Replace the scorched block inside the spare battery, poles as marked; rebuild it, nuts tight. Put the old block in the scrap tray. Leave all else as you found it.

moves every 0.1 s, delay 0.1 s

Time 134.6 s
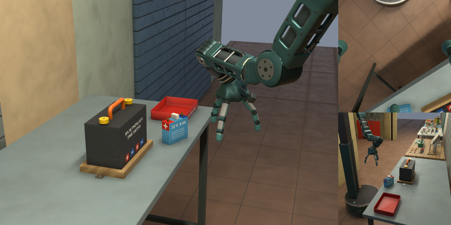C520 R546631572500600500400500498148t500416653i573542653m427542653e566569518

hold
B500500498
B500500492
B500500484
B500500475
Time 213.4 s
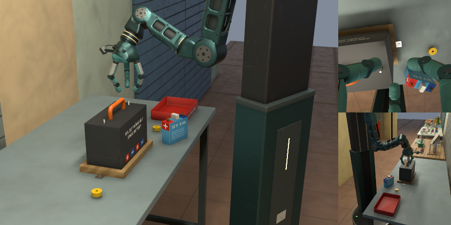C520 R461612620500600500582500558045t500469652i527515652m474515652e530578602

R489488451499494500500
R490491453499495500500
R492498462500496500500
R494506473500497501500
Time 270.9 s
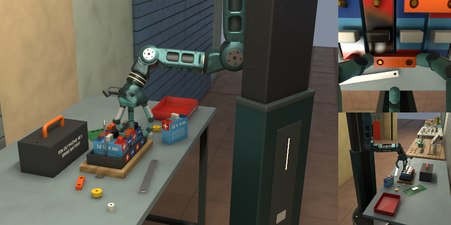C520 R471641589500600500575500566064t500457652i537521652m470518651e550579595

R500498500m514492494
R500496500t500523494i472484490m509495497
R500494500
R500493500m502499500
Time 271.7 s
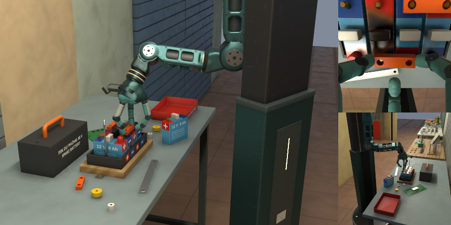C520 R471637589500600500575500566048t500459652i536521652m489507644e550579595

R501495500
hold
hold
R500495498
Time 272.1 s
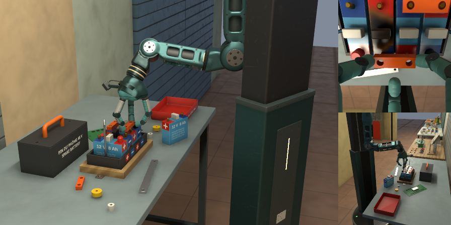C520 R471635589500600500575500566048t500459652i536521652m489507644e550579595

R500490495500499500500
R501488483500497500500
R502491470500495499500
R503494458500494499500
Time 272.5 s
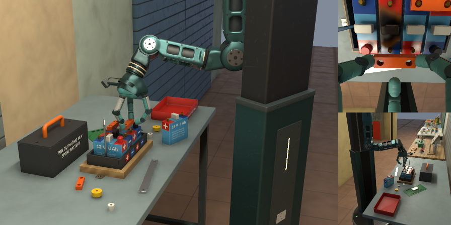C520 R471631582500600500572500569048t500459652i536521652m489507644e550579596

R503497451500493499500
R503502448499492500500
R504507448499492500500
R504514450499492499500
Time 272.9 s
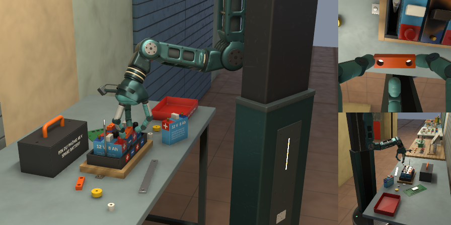C520 R473632561501600500564499577048t500459652i536521652m489507644e546579596

R503522454499492499500
R503532460499493500500
R503539466499493500500
R502543472499492500500
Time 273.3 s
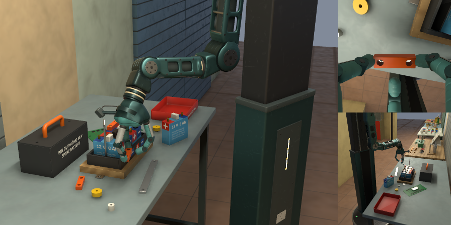C520 R474644543502600500555499584048t500459652i536521652m489507644e539579593

R501543477499493500500
R501538486499495500500
R500530495499497500500
R500520500
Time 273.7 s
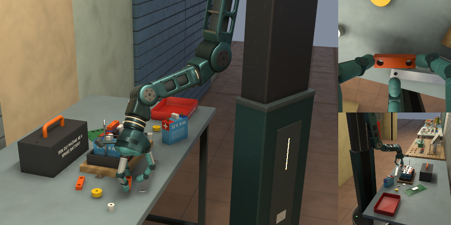C520 R475660536502600500548499588048t500459652i536521652m489507644e532578588

R500512501
R500506501
R500502500
hold
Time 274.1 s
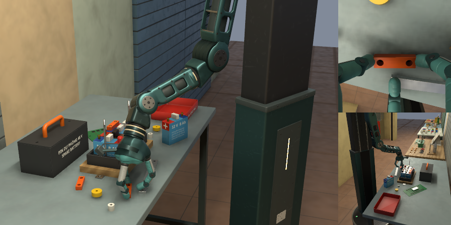C520 R475663537502600500548499588048t500459652i536521652m489507644e531578587

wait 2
Rt500517496i479488494
Rt500506499i493496499
Rt500499500i501500500
Rt500499500m499501500
Rt500498500i501501500m498501501
Rt500498500i501501500m497502501
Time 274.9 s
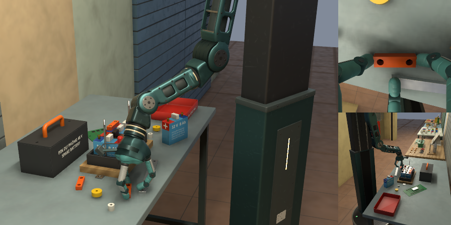C520 R475663537502600500548499588052t500456653i539522652m488507645e531578587

Rt500495500i504502500m491505503
Rt500494500i505503500m482510505
Rt500496500i503502500m478513506
Rt500501500i501500500m478513505
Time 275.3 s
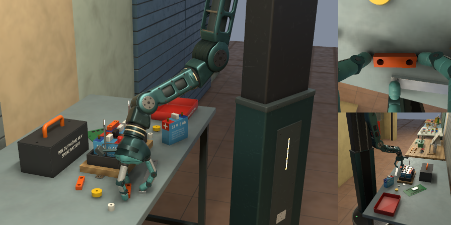C520 R474663536502600499548500588068t500450653i543525652m476514648e531578587

R501500501t500503500i498499500m479512505
R502495501m480511504
R501487501i498499500m488507502
R500473504500501500500m501500500
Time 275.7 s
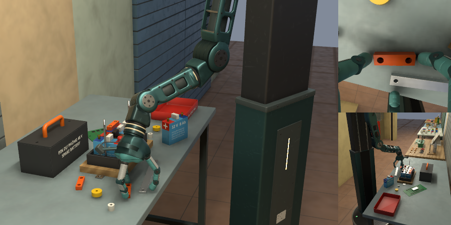C520 R475660537502600500548499588082t500453653i541524652m454527653e532578588

R500465512500503500500m506497499
R499461522500505500500
R499462532500506500500
R499463537501507500500
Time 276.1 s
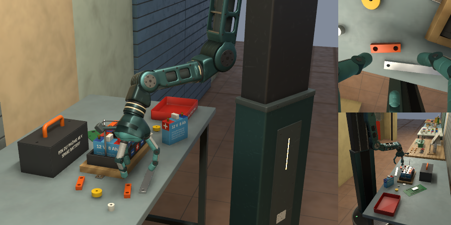C520 R474645545502600499553500585078t500453653i541523653m459524652e540579593

R498465539501507500500
R497466540501507500500
R496469541501507500500
R493474544501506500500
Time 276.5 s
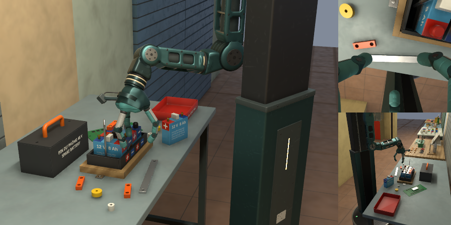C520 R473630562501600499562500579077t500453653i541523653m459524652e546579596

R489480547501506500500
R484488548501507500500
R479496546501507500500
R473503538501506500500
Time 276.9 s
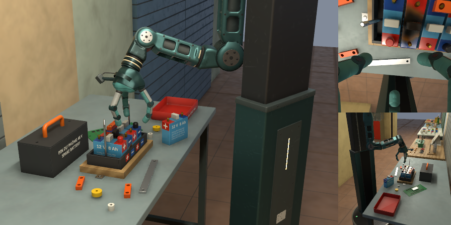C520 R467624581501600499569500572077t500453653i541523653m459524652e544579595

R469508527501505501500
R471514515501505501500
R476518507501504500500
R486517502501503500500
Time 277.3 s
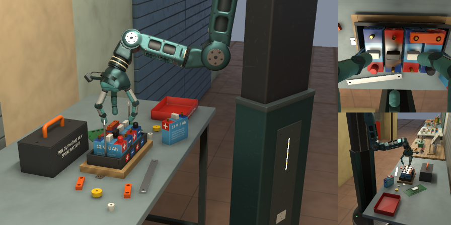C520 R455630589501600500574499567077t500453653i541523653m459524652e533579596

R494514500
R499508500500501501500
R501503500
hold
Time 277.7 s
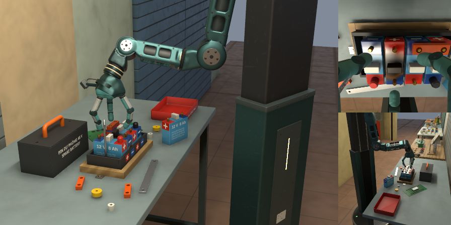C520 R454634589500600500575500566077t500453653i541523653m459524652e533579596

hold
R499504500t500503500i498499500m502499500
R499508500t500508500i493496500m507496500
R500510500t500512500i490494500m510494500
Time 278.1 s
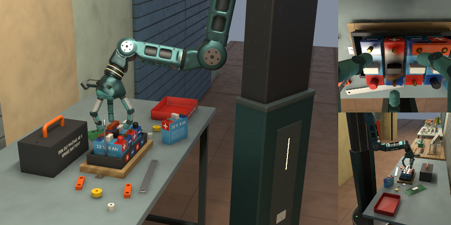C520 R454636589500600500575500566072t500456653i539522653m461522652e533579596

R500511500t500512500i490494500m510494500
R500511500t500512500i489494500m510494500
R500510500t500505500i496497500m508495500
Rt500505500i496498500m504498500
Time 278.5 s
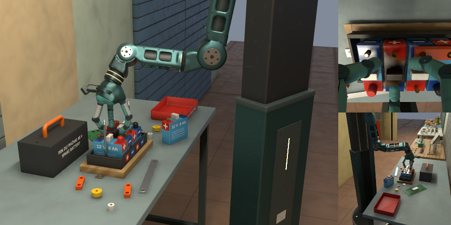C520 R454640589500600500575500566043t500471653i525514652m473515652e533579596

R500503500t500502500
Rt500507498i494497499m506496498
Rt500513495i486492494m515491493
Rt500499500i501501501m501500500
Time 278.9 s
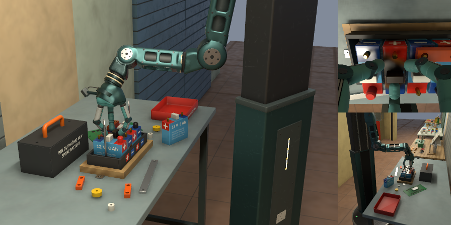C520 R454641589500600500575500566028t500478651i518511650m480512650e533579596

Rm496502502
Rm493504504
Rt500503501i498499501m497502501
Rt500504500i497498500
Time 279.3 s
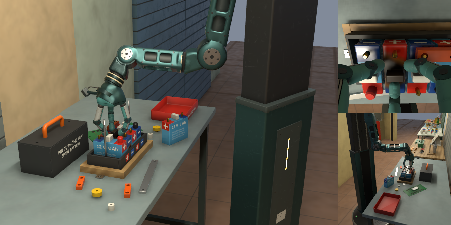C520 R454640589500600500575500566036t500474652i521512652m476514653e533579596

Rt500505500i497498500
Rt500505500i496498500
hold
Rt500504500i497498500
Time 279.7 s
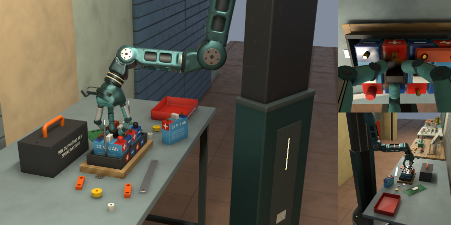C520 R454640589500600500575500566028t500481652i517510652m476514652e533579596

Rt500505500i496498500
hold
Rt500505500i496498500
Rt500505500i496498500
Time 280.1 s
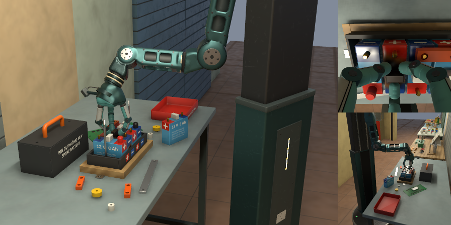C520 R454640589500600500575500566022t500486652i513508652m476514652e533579596

Ri496498500
Rt500504498i495497497m505497498
Rt500511493i486492491m515491493
Rt500513492i484491489m518490492
